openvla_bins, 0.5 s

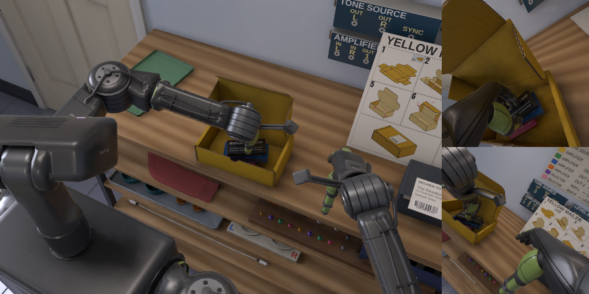R 229 77 939, -7 46 88, 26 -85 46, 96, tips 15 -12 123, 21 106 124, 4 106 125, -13 107 122, -28 103 103. L 70 -3 1138, 1 64 77, -5 77 -64, 17, tips 15 -32 122, 20 -62 122, 5 -67 124, -13 -69 122, -28 -70 109. Base. Camera 1704, -6 -64 -76

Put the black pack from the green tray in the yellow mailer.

128 128 128 128 128 128 255 128 128 128 128 128 128 128 128 128 128 128 128 128 128 128 128 129 129 128 128 128 205 127 154 129 128 103 128 128 107 129 128 111 128 128 108 126 128 128 128
